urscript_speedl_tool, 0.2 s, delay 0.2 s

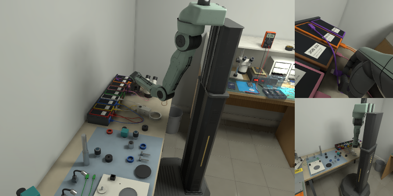R -67 973 1691, -16 98 6, 29 -1 96, 0, tips 22 45 129, 25 65 131, 8 53 77, -13 51 69. Base. Camera 1745, 3 52 86, 100 -6 0

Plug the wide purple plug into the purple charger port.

speedl(in_tool([0.000, 0.000, 0.000, 0.00, 0.00, 0.00]), a=5)
rq_move(255)
set_thumb([0.000, 0.000, 0.000])
set_index([0.000, 0.000, 0.000])
set_middle([0.000, -0.001, 0.006])
set_ring([0.000, 0.000, 0.000])
set_base([0.000, 0.000, 0.00])
